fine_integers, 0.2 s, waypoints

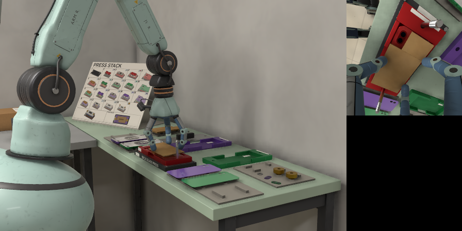R 319 -99 51, 5 -2 -100, 92 -39 5, 75, tips 0 -45 146, 38 25 146, -38 25 146. Base. Camera -693 -953 374, 76 62 -17, 63 -78 -2
31916,-9865,5082,25861,17046,414,7465,0,-4508,14640,3768,2508,14620,-3831,2479,14610,0,0,0

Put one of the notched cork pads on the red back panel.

31832,-9889,4237,25872,17036,419,6018,0,-3376,14449,3616,1846,14547,-3512,1796,14524,-71,10,0
